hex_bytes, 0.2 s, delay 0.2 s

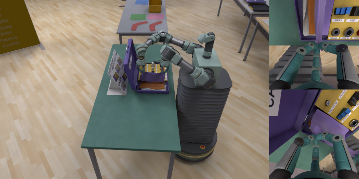R 25 1159 1588, 1 100 0, 100 -1 -7, 0, tips 0 -1 146, 12 7 140, -1 8 146. L 234 1160 1561, 0 100 0, -44 0 90, 9, tips 0 21 142, 4 8 146, -5 6 146. Base. Camera 1354, -2 66 75, 100 4 0

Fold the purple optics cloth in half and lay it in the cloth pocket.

7AF7FF805800800800C928008008008008008008008008008217B6800800800800BB7800800800800800800800800800800800800
